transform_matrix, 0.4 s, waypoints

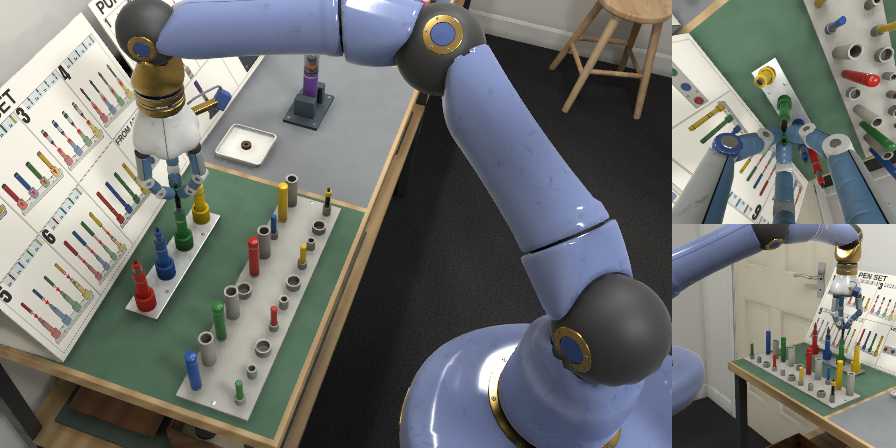R 624 -125 141, 0 0 -100, -50 86 0, 5, tips 0 -11 146, 10 5 147, -9 5 147. Base. Camera 257 420 801, 15 -64 -75, -95 -31 7
matrix: -0.864 -0.504 0.003 0.624 -0.504 0.864 -0.002 -0.125 -0.002 -0.003 -1.000 0.141; gripper: 0.005; thumb: 0.000 -0.011 0.146; index: 0.010 0.005 0.147; middle: -0.009 0.005 0.147
base: 0.000 0.000 0.000

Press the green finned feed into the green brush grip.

matrix: -0.864 -0.503 0.004 0.624 -0.503 0.864 -0.002 -0.125 -0.002 -0.004 -1.000 0.117; gripper: 0.000; thumb: 0.000 -0.002 0.143; index: -0.002 -0.001 0.140; middle: 0.003 -0.001 0.141
